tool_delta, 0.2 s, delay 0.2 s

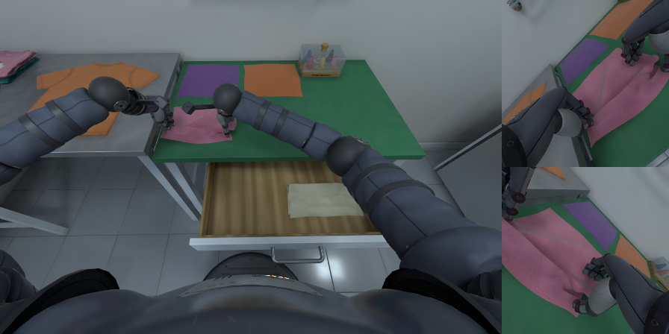R -90 487 482, 0 100 1, -19 -1 98, 54, tips 15 12 124, 21 82 126, 4 81 125, -12 82 121, -28 84 109. L -276 452 458, 0 100 2, -15 2 -99, 0, tips 17 -39 124, 22 -51 126, 5 -45 124, -12 -47 122, -27 -49 110. Base. Head 0 57. Camera 1265, 0 84 54, 100 0 0

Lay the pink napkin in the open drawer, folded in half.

R500500505t500500500i500500500m500500500r500500500l500500501 L500500500500500500501t504460476i496525487m501510494r500500500l500499500 B500500500
